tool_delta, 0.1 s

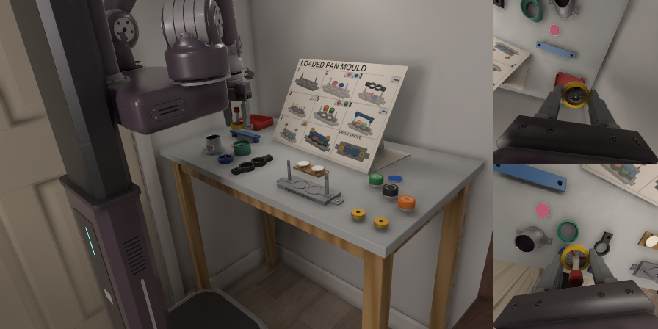R -62 328 1100, 1 100 -1, 91 -1 -41, 50. L -82 209 1374, 1 100 0, -74 0 67, 49. Base. Camera 449, -4 40 92, 99 10 0

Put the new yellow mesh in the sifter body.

R514446500501500488496 L500500500500500500496
